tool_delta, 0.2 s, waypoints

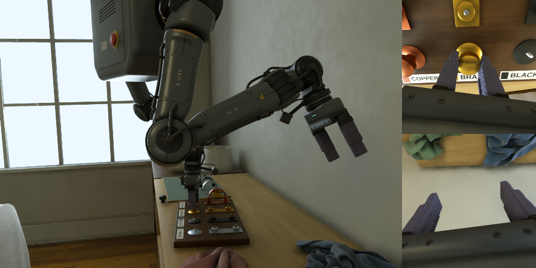R 329 121 714, 39 90 -20, -15 27 95, 94. L -39 390 1198, 0 100 0, -19 0 -98, 33. Base. Camera 448, 0 9 100, 100 3 0

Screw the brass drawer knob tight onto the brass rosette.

R500500500500500500500 L499501499500500517515 B500500500
